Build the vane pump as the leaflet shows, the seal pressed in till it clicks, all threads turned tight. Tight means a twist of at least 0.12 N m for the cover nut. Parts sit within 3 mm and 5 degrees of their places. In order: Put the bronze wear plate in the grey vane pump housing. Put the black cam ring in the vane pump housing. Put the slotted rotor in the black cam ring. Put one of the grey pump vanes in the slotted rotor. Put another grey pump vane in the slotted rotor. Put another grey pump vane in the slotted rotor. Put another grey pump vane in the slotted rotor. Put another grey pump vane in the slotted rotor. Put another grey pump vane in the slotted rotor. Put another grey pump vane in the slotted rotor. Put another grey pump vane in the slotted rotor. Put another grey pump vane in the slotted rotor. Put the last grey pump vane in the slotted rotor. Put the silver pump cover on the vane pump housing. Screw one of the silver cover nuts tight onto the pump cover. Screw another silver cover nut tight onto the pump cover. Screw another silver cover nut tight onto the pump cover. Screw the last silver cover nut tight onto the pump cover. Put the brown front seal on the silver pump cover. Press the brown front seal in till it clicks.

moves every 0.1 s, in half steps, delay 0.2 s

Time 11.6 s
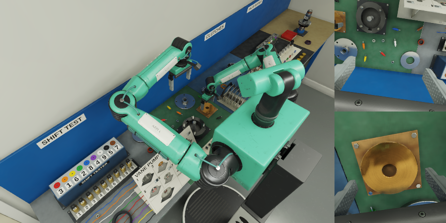C551 R568809518500600500430500429110e641696514 L511695456500600500428500431110e456656384

R499520497503500499500
hold
R501500496
R501498496
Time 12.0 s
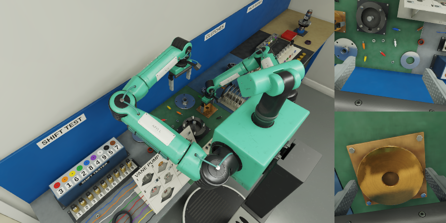C551 R568815518500600500430501429110e639699514 L511695457500600500428500431110e456656384

hold
hold
R499498497500500500460
R499498497500500500460
R501498498500500500460
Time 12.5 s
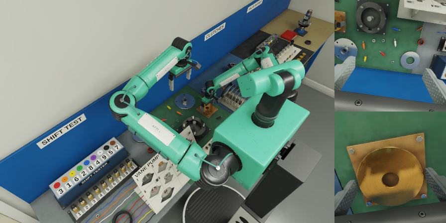C551 R568815518500600501430501429110e639699514 L511695456500600500428500431110e456656384

R501498498500500500490
R500494496500500500490
R497476492500500500490
R492452484
R475436460
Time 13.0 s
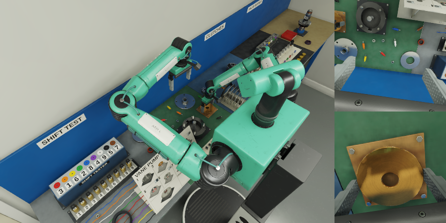C551 R568815518501600500430501429104e639699514 L511695457500600500428500431110e456657384

R462430435
R451434420e463478507
R448440414e452480507
R446446414e446482506
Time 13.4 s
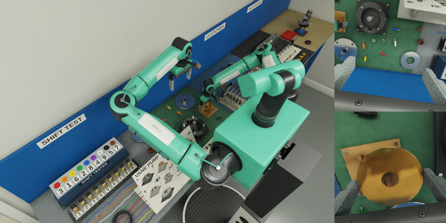C551 R562802509500600501430500429104e639695515 L512695456500600500428500431110e456656384

R447450412
R447454412
R446458409
R445472411
